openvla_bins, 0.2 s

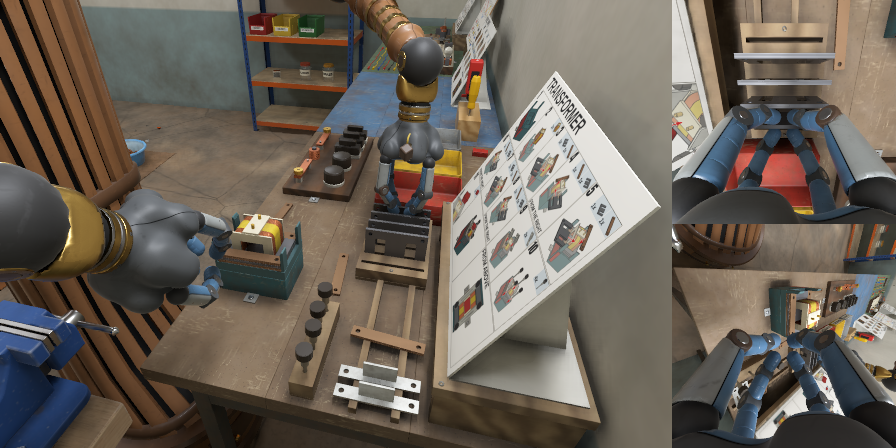R -185 50 549, 17 18 97, 81 -59 -3, 21, tips 0 -20 179, 20 0 179, 0 20 179, -20 0 179. L 140 -38 838, -4 90 43, -86 19 -48, 20, tips 0 20 179, 20 0 179, 0 -20 179, -19 0 179. Base. Camera 542, 0 -82 -58

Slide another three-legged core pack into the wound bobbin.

128 128 128 128 128 128 28 128 128 128 128 128 128 128 128 128 128 128 128 128 131 131 128 128 128 27 128 128 128 128 128 128 128 128 128 128 128 128 128 128 128
